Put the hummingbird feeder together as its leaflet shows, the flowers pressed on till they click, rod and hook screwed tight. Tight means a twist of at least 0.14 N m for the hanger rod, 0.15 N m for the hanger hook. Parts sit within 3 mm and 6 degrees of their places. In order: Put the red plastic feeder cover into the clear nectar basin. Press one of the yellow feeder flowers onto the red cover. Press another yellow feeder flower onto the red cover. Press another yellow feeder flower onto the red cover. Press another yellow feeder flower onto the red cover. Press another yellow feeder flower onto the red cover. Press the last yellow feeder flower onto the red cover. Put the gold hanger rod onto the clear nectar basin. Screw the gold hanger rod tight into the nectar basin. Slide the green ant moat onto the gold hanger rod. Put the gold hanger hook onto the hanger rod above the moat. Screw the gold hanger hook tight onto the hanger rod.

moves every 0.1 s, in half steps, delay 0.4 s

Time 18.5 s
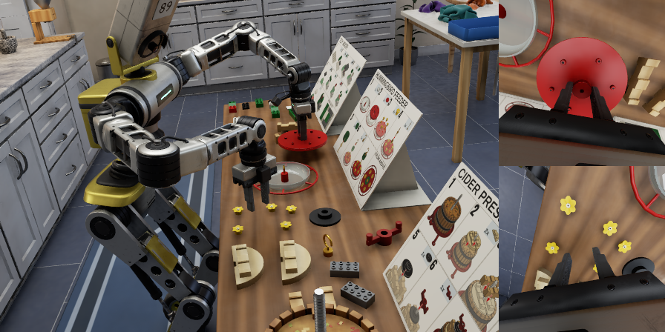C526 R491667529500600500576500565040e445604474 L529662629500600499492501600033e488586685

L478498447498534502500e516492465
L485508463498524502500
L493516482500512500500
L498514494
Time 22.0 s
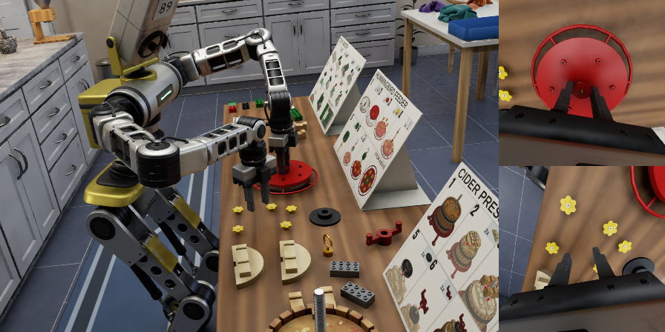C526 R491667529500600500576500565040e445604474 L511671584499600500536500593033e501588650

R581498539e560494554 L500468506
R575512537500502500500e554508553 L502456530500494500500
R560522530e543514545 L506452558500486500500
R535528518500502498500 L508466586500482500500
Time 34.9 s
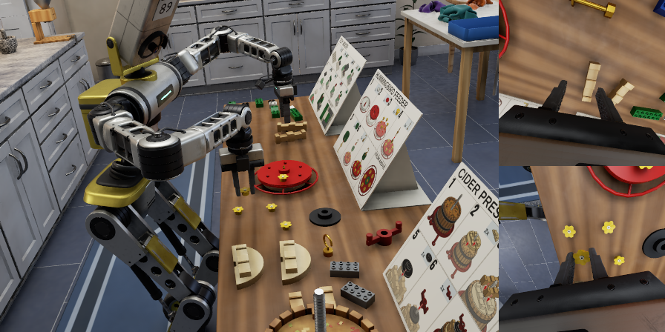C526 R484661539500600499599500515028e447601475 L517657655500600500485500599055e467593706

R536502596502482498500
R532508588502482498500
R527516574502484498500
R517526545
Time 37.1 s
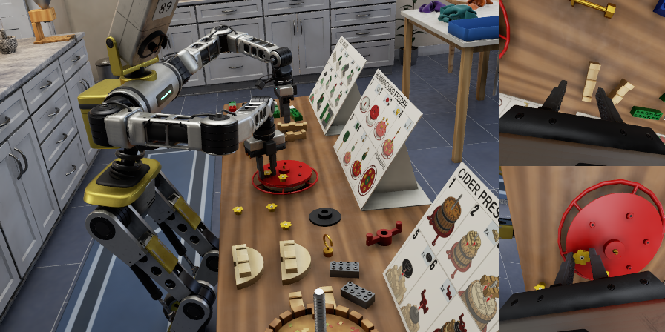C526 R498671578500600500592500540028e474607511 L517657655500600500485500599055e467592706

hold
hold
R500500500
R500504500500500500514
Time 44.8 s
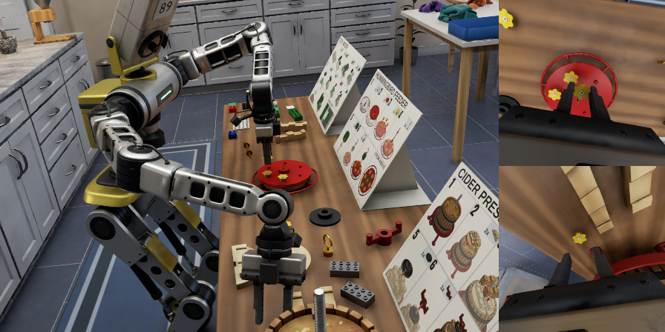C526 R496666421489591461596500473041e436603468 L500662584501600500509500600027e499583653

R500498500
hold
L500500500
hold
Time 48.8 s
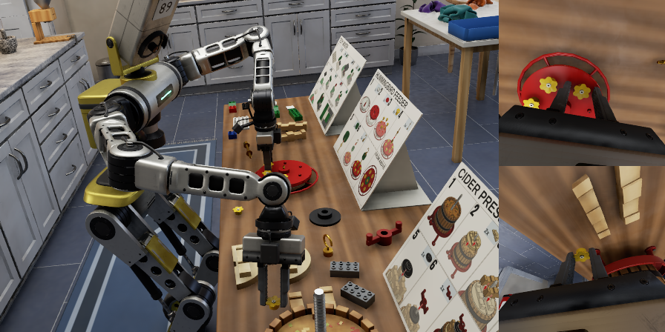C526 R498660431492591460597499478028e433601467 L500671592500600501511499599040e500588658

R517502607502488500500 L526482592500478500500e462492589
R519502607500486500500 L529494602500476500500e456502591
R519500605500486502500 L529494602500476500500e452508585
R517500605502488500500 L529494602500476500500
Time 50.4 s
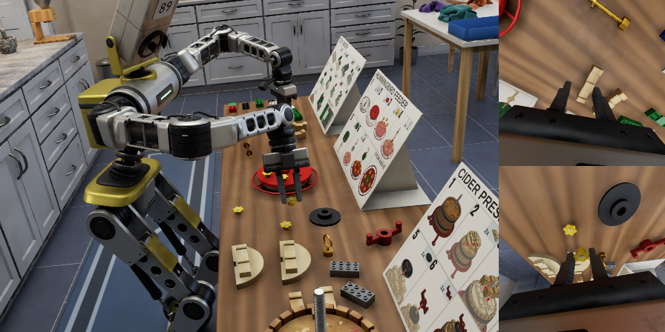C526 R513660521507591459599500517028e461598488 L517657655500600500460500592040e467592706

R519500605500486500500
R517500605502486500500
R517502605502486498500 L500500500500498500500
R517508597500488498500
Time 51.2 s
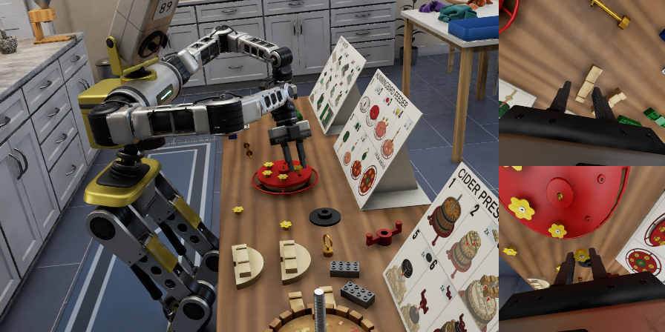C526 R521660566515591462593500536028e477600522 L517657655500600500459500591040e467592706

hold
hold
hold
hold
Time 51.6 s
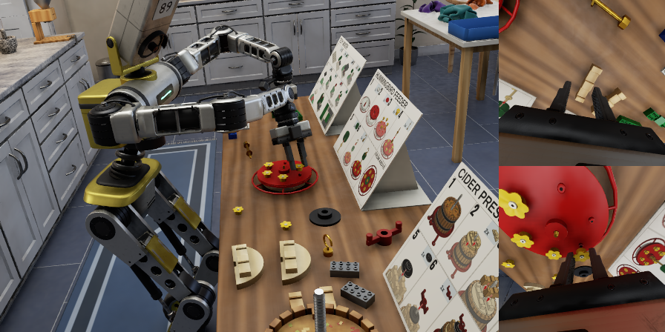C526 R522665575516591462592500539028e478603534 L517657655500600500459500591040e467592706

R502506498
R502514498
R502518500
R500518500
R500514500
R500514500
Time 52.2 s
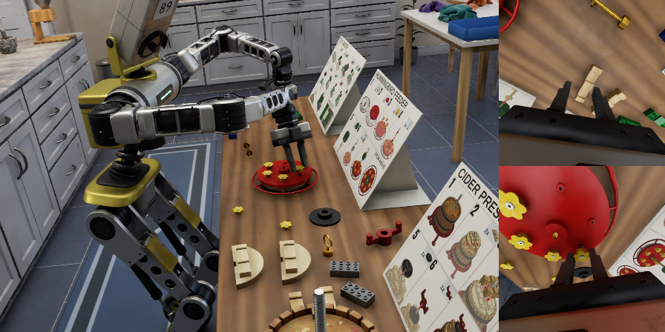C526 R523667575516591462592500539028e478604534 L517657655500600500459500591040e467592706

hold
hold
R500502500
R500496500
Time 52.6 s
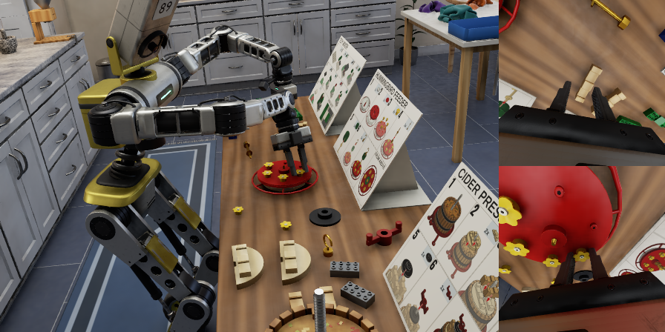C526 R523670575516591462592500539028e478605534 L517657655500600500459500591040e467592706

hold
hold
hold
R500498500
hold
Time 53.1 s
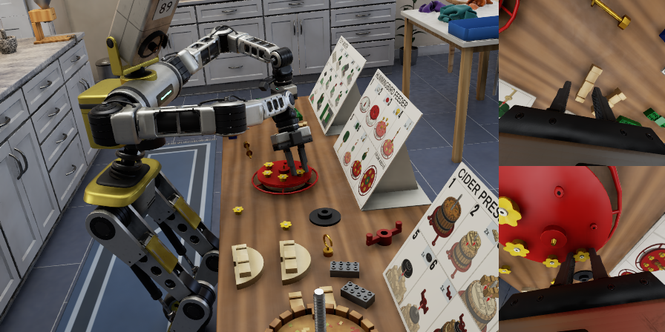C526 R523670575516591462592500539028e478605534 L517657655500600500459500591040e467592706

hold
hold
R500502500
R500504500500500500515
R500504500500500500513
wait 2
R500500500 L500500498
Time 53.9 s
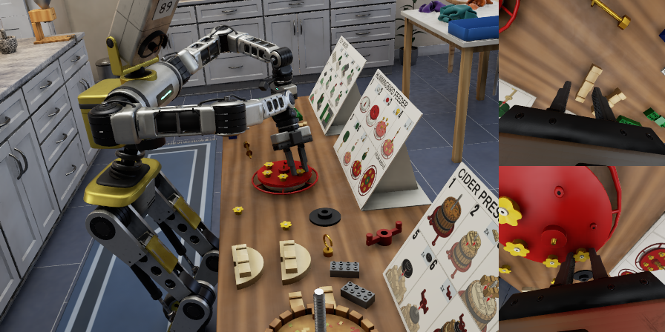C526 R523670575516591462592500539028e478605534 L517657655500600500459500591040e467592706

L495500486
R500498500 L488502469500496500500
R500484500 L478502441500492500500
R500466496502500500500 L470504418500490500500
R497442478504502502500 L463504402500488500500
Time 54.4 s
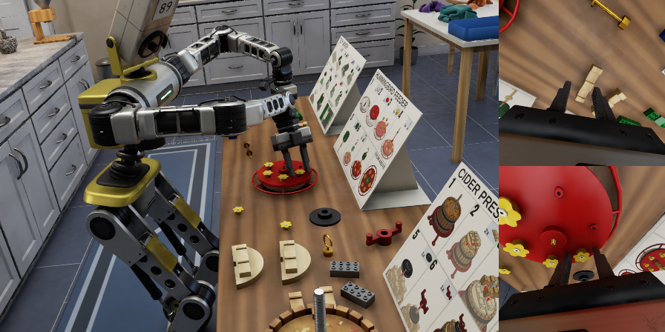C526 R523670575516591462592500539041e478605534 L517657655500600500459500591040e467592706

R491428458508506501500 L461504396500488500500e555472446
R488426437512512503500 L461502396500488500500e558470434
R485432419514516503500 L463504396498486500500e557474424
R484436413516516505500 L463504396498486500500
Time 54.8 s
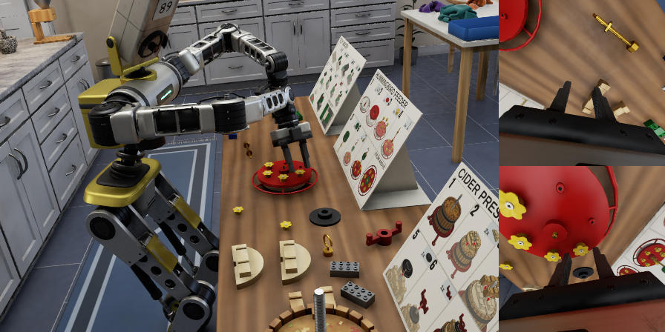C526 R523666575517591463592499539041e478603533 L513657644500600500455500589040e473590702

R484436413516516505500 L463504398498488500500
R484434413516516505500 L461504398498488500500
R484436413514516505500e455468423 L461504396498486500500e539486399
R484436413514514505500e451460429 L461504396500486500500e531484392
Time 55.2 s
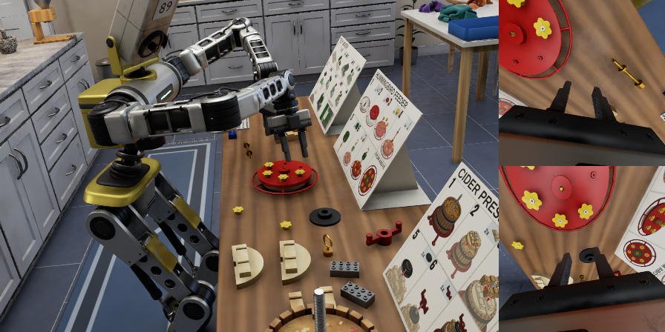C526 R520651562513594469595498532041e476595517 L505658621500600501447500584040e485584688

R484436413516514503500e450468435 L463504396500488500500
R484434413516516503500e450480441 L463504396498488500500
R484436413516516505500e449470451 L461504396498488500500
R484438417514516505500e451468461 L461504398498488500500
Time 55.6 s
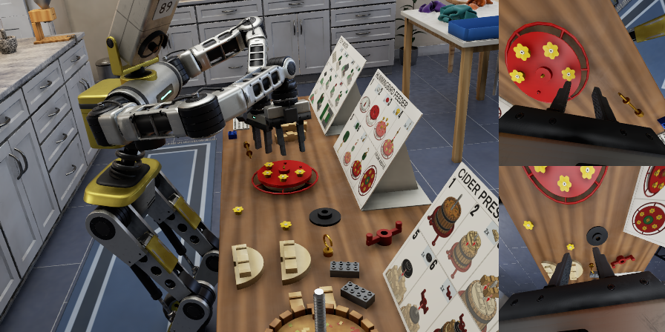C526 R516636541506598481598498520041e467590499 L495659597500600500438500578040e495581668

R487440423514514503500e458478469 L463504398500488500500
R490456443510510503500e469482480 L463504396500486500500
R493472462506506502500e477480489 L463506398498486500500
R497486482 L464510406498488500500
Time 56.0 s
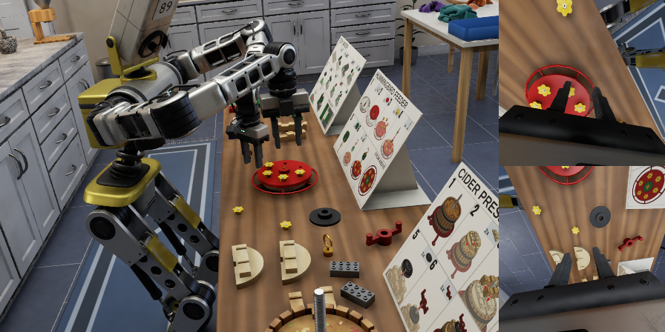C526 R513622522502600493600499508041e456583486 L487660574500600500431500572040e499580644

R500496494500502500500 L471520420498490500500
L483528451
L495532482
L502520498
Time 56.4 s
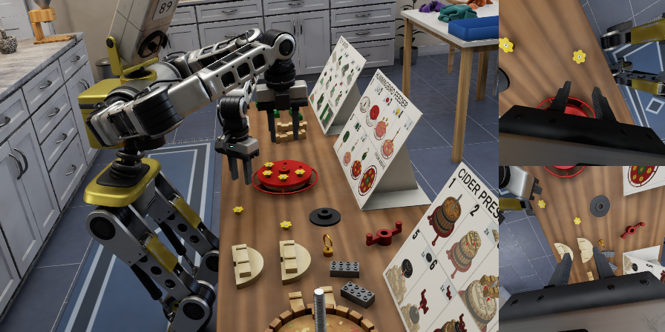C526 R511613511501600500600499502041e449579481 L479661552500600500424500565040e496582621

L502508502
hold
hold
hold
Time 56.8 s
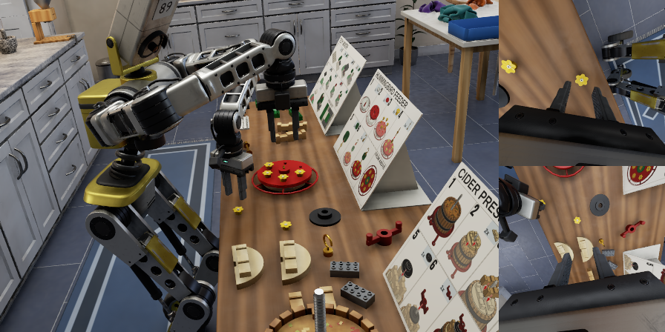C526 R511613511500600500600500501041e448578481 L476666544500600500422500562040e492587609

L500514500
L500530500
L500546500
L500552502
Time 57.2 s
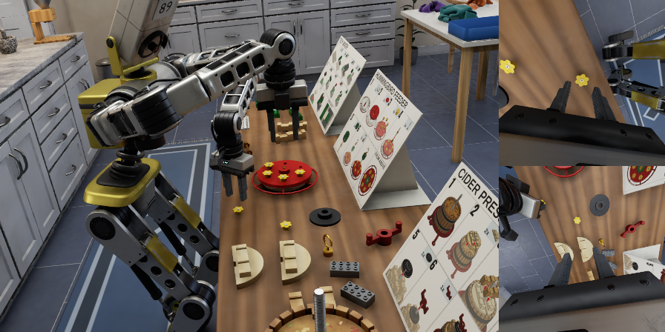C526 R511613511500600500600500501041e448578481 L476667544500600500422500562040e493588610

L500542502
L500526500
L500512500
L500504500
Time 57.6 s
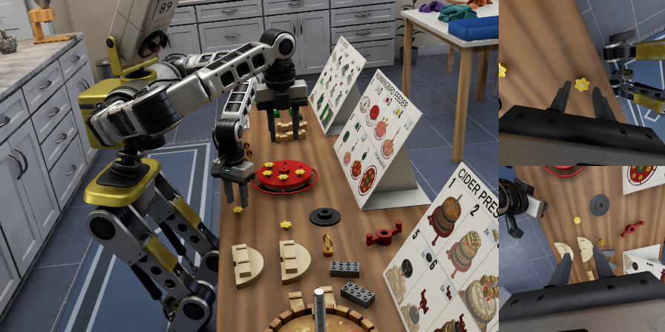C526 R511613511500600500600500501041e448578481 L476675544500600500422500562040e493591609

hold
L500500500500500500460
hold
hold
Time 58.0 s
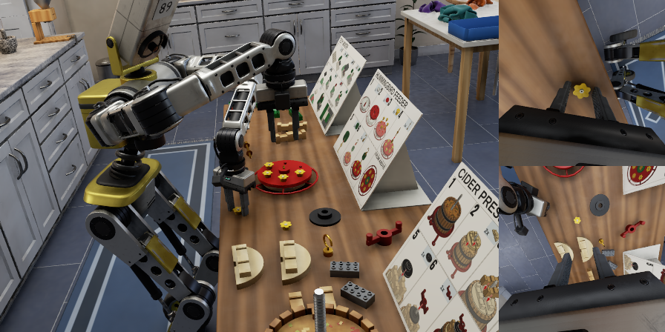C526 R511613511500600500600500501041e448578481 L476680544500600500422500562040e493595608

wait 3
L500486500
L500468500
L502440502
L507422510
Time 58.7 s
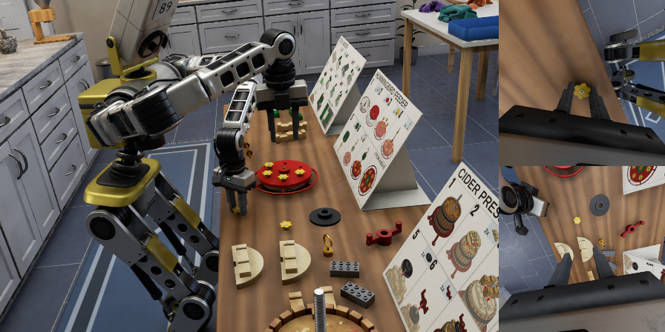C526 R511613511500600500600500501041e448578481 L476680544500600500422500562027e493595608

L522428535
L540448559502498500500
L553472577
L558490586500498500500e522484589
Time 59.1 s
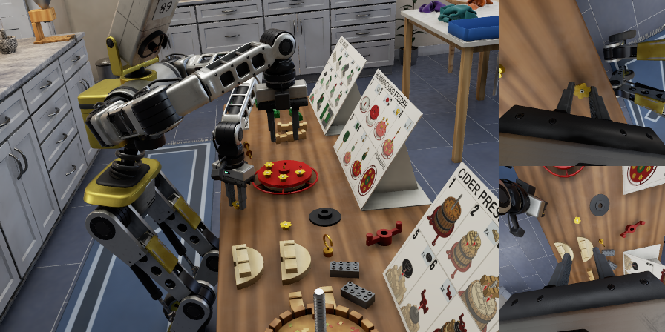C526 R511613511500600500600500501041e448578481 L476673544500600500422500562027e493591609

L560500588e516486591
L560502588500498500500
L560500588
L560500588502498500500
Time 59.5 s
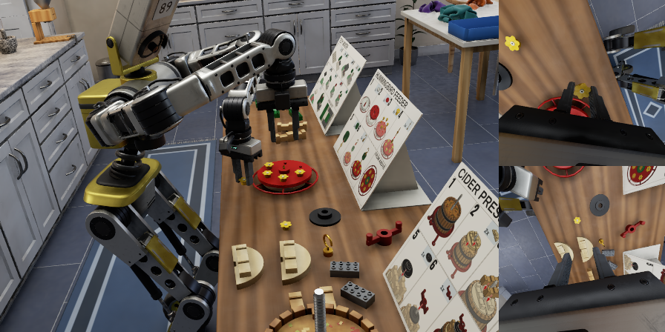C526 R511613511500600500600500501041e448578481 L484661555500600500421500562027e497583622

L560500588502498500500
L560502586
L555508580500498500500
L547518569
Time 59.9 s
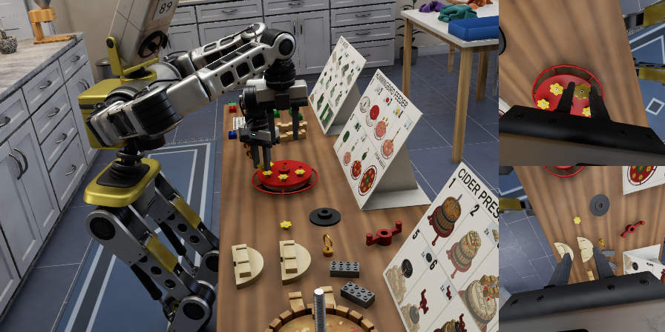C526 R511613511500600500600500501041e448578481 L496661574500600499421501561027e500582642

L529526542
L511528515
L502518500e503504492
Le501496492
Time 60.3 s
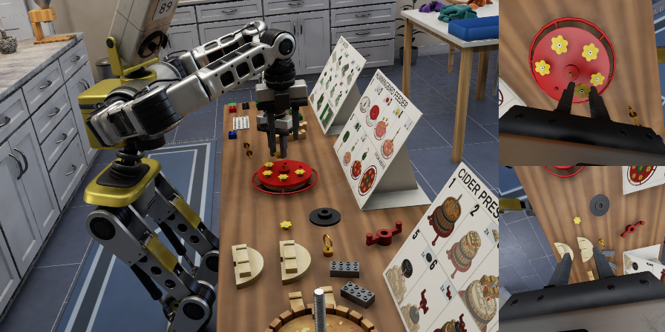C526 R511613511500600500600500501041e448578481 L509662592500600499420500560027e498584660

hold
hold
L500500500
hold
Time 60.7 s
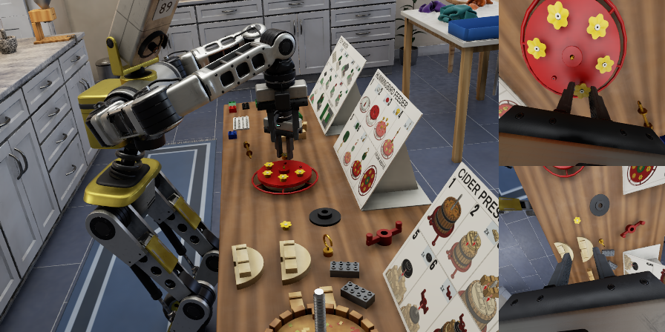C526 R511613511500600500600500501041e448578481 L513666598500600500420500559027e498587664

hold
L500508500
L498514500
L498518500
L500516500
L502514500
L500512500
